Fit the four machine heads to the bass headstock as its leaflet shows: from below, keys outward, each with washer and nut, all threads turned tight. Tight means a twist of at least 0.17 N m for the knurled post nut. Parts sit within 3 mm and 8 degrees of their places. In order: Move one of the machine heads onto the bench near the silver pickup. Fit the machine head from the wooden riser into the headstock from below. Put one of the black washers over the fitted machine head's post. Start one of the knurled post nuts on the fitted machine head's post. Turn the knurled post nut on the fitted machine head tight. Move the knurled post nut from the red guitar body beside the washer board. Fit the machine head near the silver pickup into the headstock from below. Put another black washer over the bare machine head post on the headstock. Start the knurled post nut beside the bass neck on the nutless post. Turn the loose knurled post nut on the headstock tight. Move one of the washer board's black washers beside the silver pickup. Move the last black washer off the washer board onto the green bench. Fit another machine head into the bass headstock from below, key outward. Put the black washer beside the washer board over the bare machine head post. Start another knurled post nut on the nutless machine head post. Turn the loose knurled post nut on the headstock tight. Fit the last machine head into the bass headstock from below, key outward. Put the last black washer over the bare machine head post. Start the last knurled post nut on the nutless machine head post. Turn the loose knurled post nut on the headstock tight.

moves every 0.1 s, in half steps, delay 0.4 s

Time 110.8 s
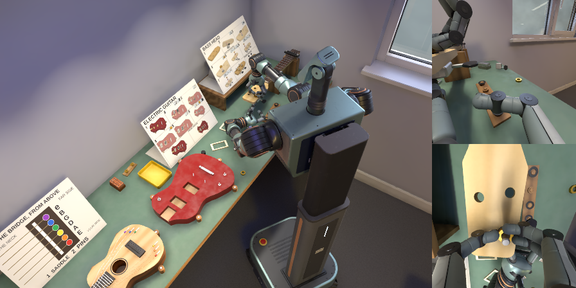C548 R536839644500600501586501450011t500484629i512506627m488519632e582785578 L549855623587505548548509413057t500472607i512395627m488400631e513813525

R501502485498492499500t500499500i500501500m500501500
R501502485498454499500t500498500i500503500m500503500
R499502485500410500500t500497500i500505500m500504500
R498502487500386500500t500496500i500506501m500505500
R500500487500382500500t500494501i500514503m500502500
R499500489498380499500t500496500i500515504m500499499
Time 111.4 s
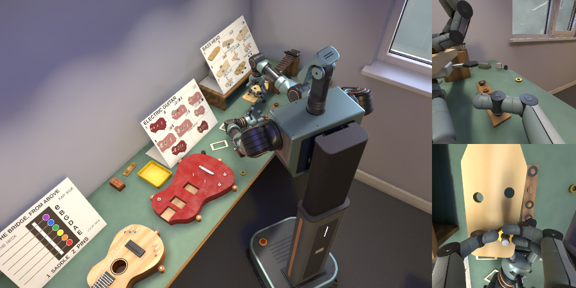C548 R536839644500600500589500453012t500483629i512505627m488520632e582784579 L549855623587505548548509413057t500472607i512395627m488400631e513813525

R501500490500388500500t500499500i500515504
R503496497500430500500i500505502m500498499
R504498495500472500500i500499500
hold
hold
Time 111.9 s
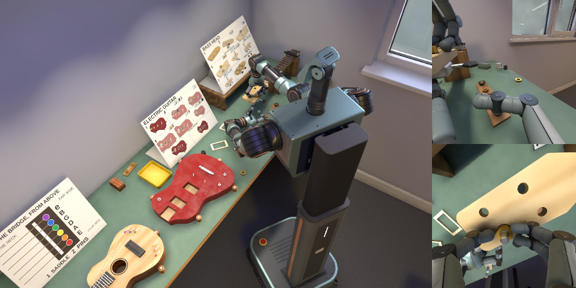C548 R535840643500600499586500550028t500477630i512520630m488523632e582785578 L549855623587505548548509413057t500472607i512395627m488400631e513813526

R501496496500496500500t500504500i500496500m500495499
R501496496500494500500i500495500m500494499
R503498497t500504500i500495500
R503500497500506500500t500503500i500495500m500495500
R503500497500542500500t500498500i500495500m500500501
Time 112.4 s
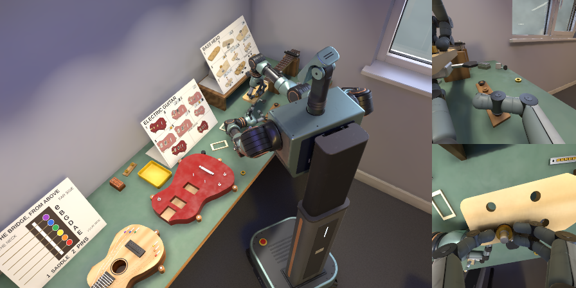C548 R535840643500600500574500568027t500478630i512522630m488522631e582785578 L549855623587505548548509413057t500472607i512395627m488400631e513813526

R503498497502582501500i500495500m500501500
R501498496502600501500i500495500
R502498494500604500500t500504498i500499499m500496498
R502498492498606499500t500511495i500494496m500491496
R501498490498600499500t500516492i500491494m500486494
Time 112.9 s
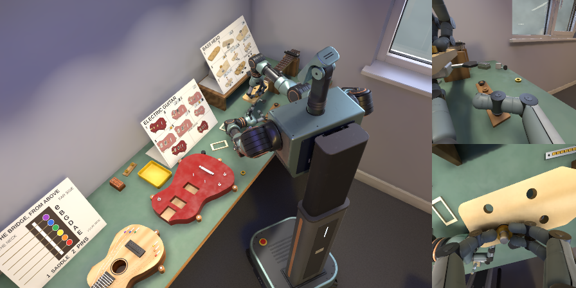C548 R535840643500600499585500553018t500480630i512514630m488517631e582785578 L549854623587505548548509413057t500472607i512395627m488400631e513813526

R499496489500566500500t500515492i500490494m500485493
Rt500515492m500483492
Rt500516491i500492496m500481491
Ri500493496
Rt500512493i500495497m500485493
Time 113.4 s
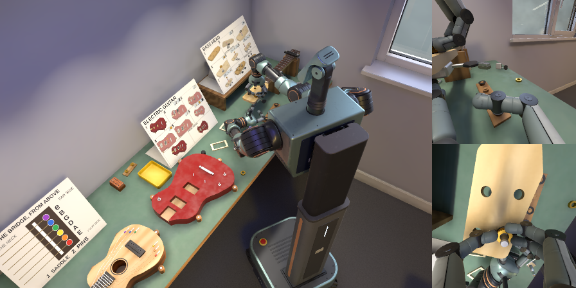C548 R536840644500600500594500466014t500483629i512508629m488518631e582785578 L549855623587505548548509413057t500472607i512395627m488400631e513813525

Rt500504498i500498499m500495498
Rt500499500i500501500m500501500
Rt500498500i500503500m500502500
Rt500496500i500504500m500504500
Rt500495500i500506499m500504499
Rt500494500i500515501m500506499
Rt500497500i500518502m500502499
Rt500499500i500516502
Ri500504501m500499500
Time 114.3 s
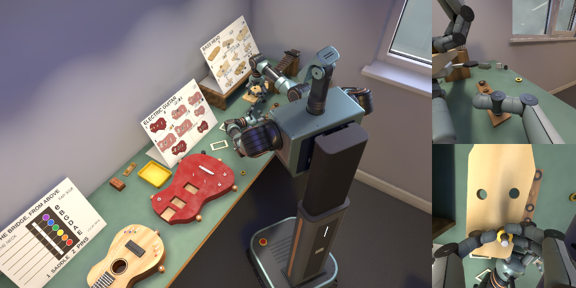C548 R536840644500600500592500461017t500480629i512508629m488520632e582785578 L549855623587505549548509413057t500472607i512395627m488400631e513813525

R503496499t500501500i500498501m500499500 L501496498
R503484497 L501504498
R504472495 L501508496
R501462496i500499500 L497508491
R504458499501498498500 L490506484i500500499
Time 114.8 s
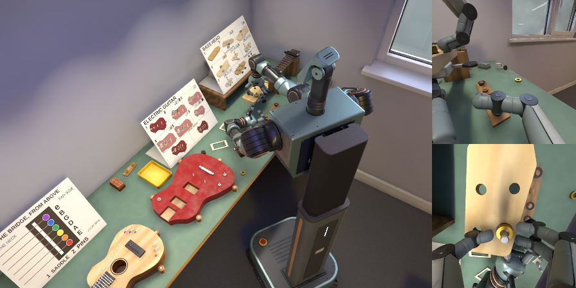C548 R535840643500600500592500462032t500476629i512526630m488524631e582785578 L549854622587505548548509413057t500472607i512395627m488400631e513813526

R512462502503488497500 L479500474i500502502
R525468502507480498500 L467496460i500502502
R542482499511482499500 L459494451i500501501
R556496497511486504500 L457490450i500501501
R562516491510494508500 L457480457501502503500
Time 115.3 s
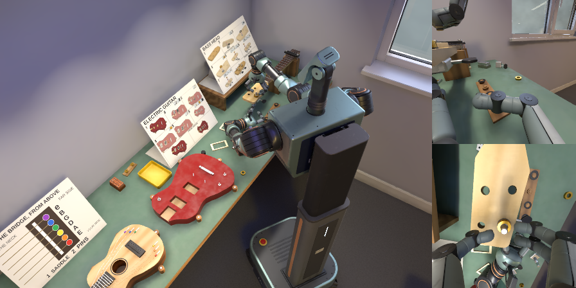C548 R536833643500600500593500462029t500476629i512523631m488523631e581784578 L548856622587505548548510413057t500472607i512395627m488400631e512812526

R562526484509498511500 L462468467504506506500
R561528475511494512500 L466452470505510510500
R555522472516484509500 L467440472504510514500
R545510471518474504500 L472442470504510514500
R533498475518468497500 L480450472503508511500
